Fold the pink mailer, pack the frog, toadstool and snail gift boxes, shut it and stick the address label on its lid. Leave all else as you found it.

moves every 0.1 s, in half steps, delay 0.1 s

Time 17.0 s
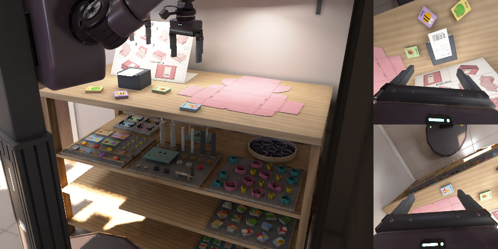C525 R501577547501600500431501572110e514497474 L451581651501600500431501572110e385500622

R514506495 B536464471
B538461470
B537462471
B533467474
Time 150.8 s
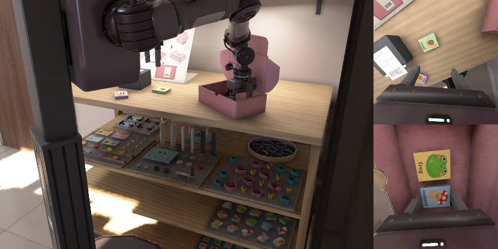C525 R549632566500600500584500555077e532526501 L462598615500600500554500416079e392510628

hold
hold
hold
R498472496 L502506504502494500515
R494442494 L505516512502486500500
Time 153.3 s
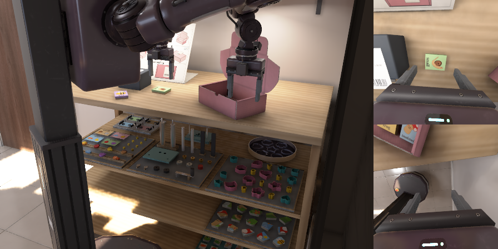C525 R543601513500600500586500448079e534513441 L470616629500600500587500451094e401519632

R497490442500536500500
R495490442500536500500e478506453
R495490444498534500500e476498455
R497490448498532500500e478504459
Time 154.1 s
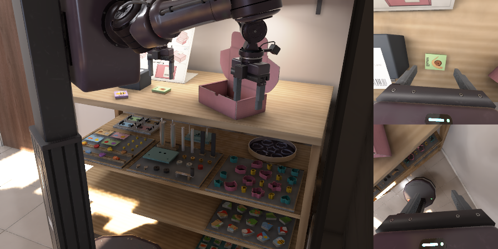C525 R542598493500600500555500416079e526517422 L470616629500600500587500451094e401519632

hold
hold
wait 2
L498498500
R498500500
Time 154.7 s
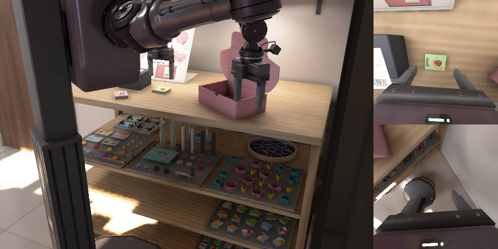C525 R542598493500600500555500416079e526517422 L470616629500600500587500451094e401519632

hold
hold
L494524500e506518504
L492550500e506534508
R498498500 L494562500e510540508
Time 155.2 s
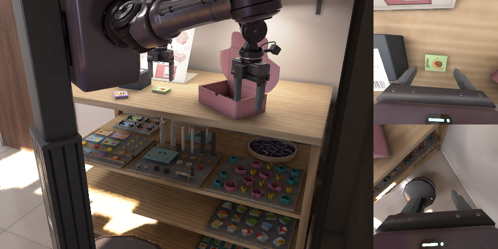C525 R542598493500600500555500416079e526517423 L469621629499600500587500451094e401523633

L496562502502498498500e510540506
L496546500e508532504
L498526498e506522502
L498510498
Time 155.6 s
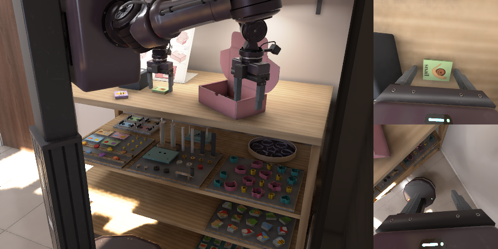C525 R542598493500600500555500416079e526517423 L469632630500600501588500452094e402530634

hold
hold
L498500498500500500495
hold
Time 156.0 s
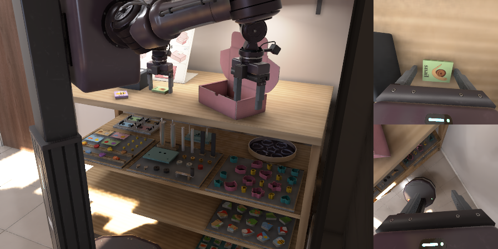C525 R542598493500600500555500416079e526517423 L468632630500600501588500452094e402530634

hold
L498498500500500500495
L498498500500500500495
L498498498500500500495
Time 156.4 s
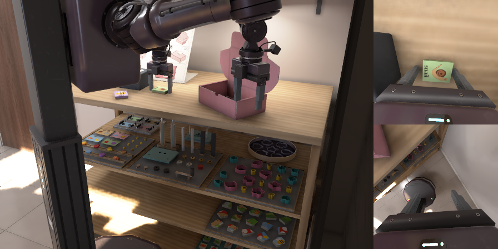C525 R542598493500600500555500416079e526517423 L468632630500600501588500452084e402530634

L498498498500500500495
L498498500500500500495
L500498500500500500495
L498500498500500500495
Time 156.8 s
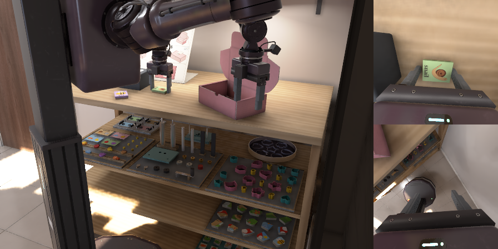C525 R542598493500600500555500416079e526517423 L469632630500600500588500452074e402530634

L498500498500500500495
L498498500500500500495
L498498500500500500495
hold
L498498498500500498495
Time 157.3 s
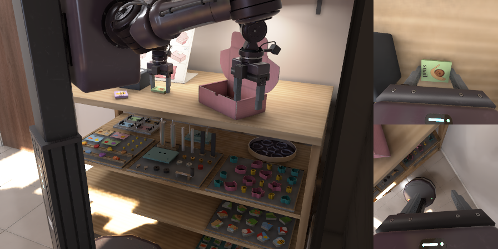C525 R542598493500600500555500416079e526517423 L468632630500600500588500452068e402530634

hold
hold
hold
L500482498
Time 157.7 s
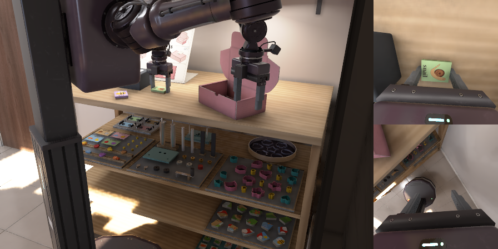C525 R542598493500600500555500416079e526517423 L468632630501600500588500452068e401530634

L500462498
L500438496
L506422492500496502500
L523428477500486502500
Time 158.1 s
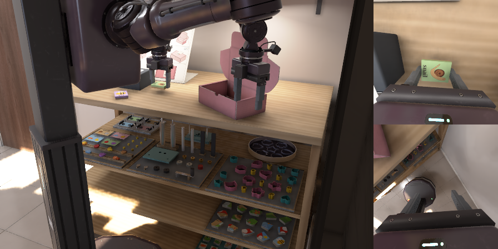C525 R542598493500600500555500416079e526517423 L469622629501600500588499452068e399527633

L540446460500476500500e546470498
L554458451500470500500e562460495
L561464447500468500500e575460490
L561466445500466500500e575458484
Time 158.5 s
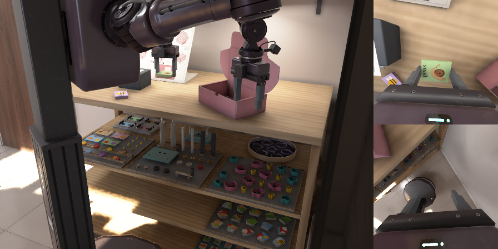C525 R542598493500600500555500416079e526517423 L479611621500600501595500470068e411520632

L559464443500466500500e573462480
L559464445500466500500e571464475
L561466445498464498500e570464469
L561468445498464498500
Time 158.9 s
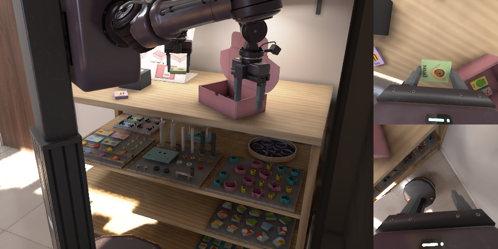C525 R542598493500600500555500416079e526517423 L493603608500600501600500496068e427511626

L561472449500466500500e568478465
L560484455500466500500e570478459
L562496459500466498500e568492461
L564516467500466498500
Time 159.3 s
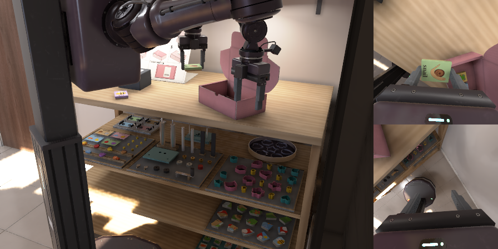C525 R542598493500600500555500416079e526517423 L507598597500600501597500523068e441507618

L565530475500466498500
L563538481500468498500
L557538485500472498500
L541530490500478500500
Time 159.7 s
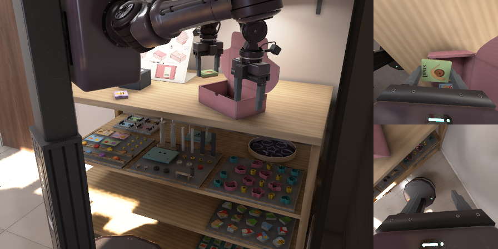C525 R542598493500600500555500416079e526517423 L522606591500600501588500547068e455514611

L524518495500486500500
L508506498500494498500
L498500500
hold
